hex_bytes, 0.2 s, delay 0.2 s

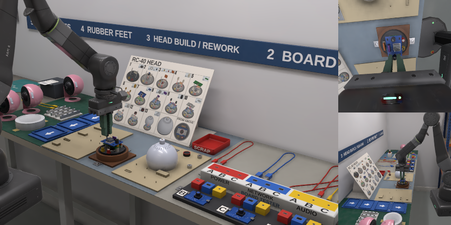R -205 505 1264, 0 100 -1, -61 0 -79, 11. Base. Camera 596, 0 33 95, 100 -1 0

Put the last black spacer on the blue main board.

7F67FA86B800800800EEA800800800
